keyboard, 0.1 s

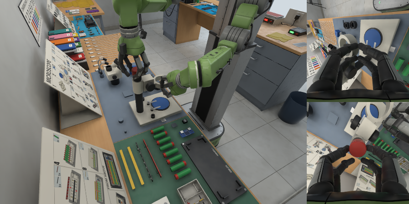R -76 357 530, 1 100 1, 87 0 -49, 34, tips 18 -25 147, 18 25 147, -18 15 145, -18 -16 145. L 58 443 549, -30 71 64, 30 71 -64, 0, tips 19 7 146, 18 -7 146, -18 -7 146, -18 6 146. Base. Camera 614, 0 70 72, 100 0 0

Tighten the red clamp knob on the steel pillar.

R> a2 w3 e13 x15
